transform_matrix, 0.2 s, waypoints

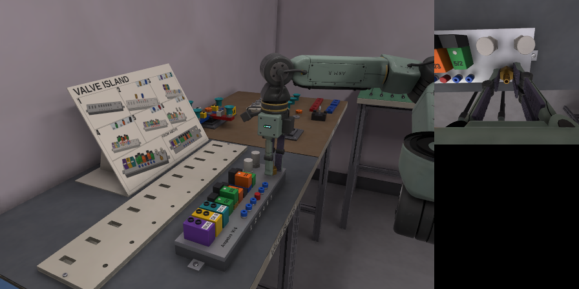R 556 -190 56, 0 0 -100, -3 -100 0, 24. Base. Camera 333 535 425, 43 -82 -38, -89 -46 -2
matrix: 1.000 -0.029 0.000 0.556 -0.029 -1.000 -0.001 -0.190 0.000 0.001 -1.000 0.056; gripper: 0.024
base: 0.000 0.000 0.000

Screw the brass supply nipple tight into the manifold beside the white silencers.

matrix: 0.882 -0.472 0.000 0.556 -0.472 -0.882 -0.001 -0.190 0.000 0.001 -1.000 0.054; gripper: 0.015
